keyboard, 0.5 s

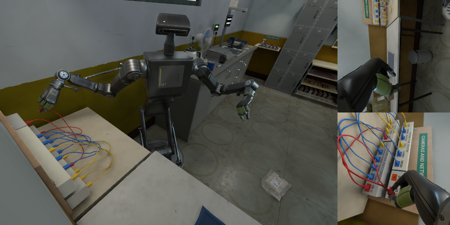R -666 566 708, -64 70 -33, 46 1 -89, 2, tips 14 33 124, 16 57 125, 6 45 63, -10 43 56, -22 42 51. L 536 556 755, 28 73 -63, 91 -1 41, 12, tips 16 -28 125, 15 -66 126, 6 -44 74, -10 -41 66, -21 -39 59. Base. Camera 763, 5 59 80, 100 -9 0

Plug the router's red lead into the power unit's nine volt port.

R> d41 r1 s45 i1 q18 l1 x2 L> x1
